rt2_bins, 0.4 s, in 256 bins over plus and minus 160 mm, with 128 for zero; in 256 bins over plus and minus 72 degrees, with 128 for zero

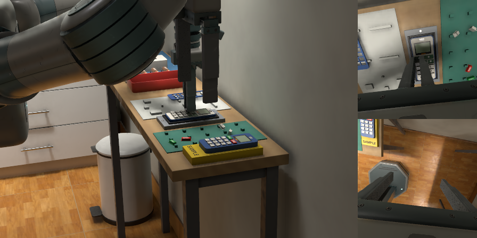R 417 -363 254, 0 0 -100, 0 -100 0, 128. L 569 152 36, 0 0 -100, -2 -100 0, 13. Camera 92 -1325 555, 27 90 -34, 95 -30 -3

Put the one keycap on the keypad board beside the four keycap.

0 128 128 128 128 128 128 0 128 128 126 128 128 128 235
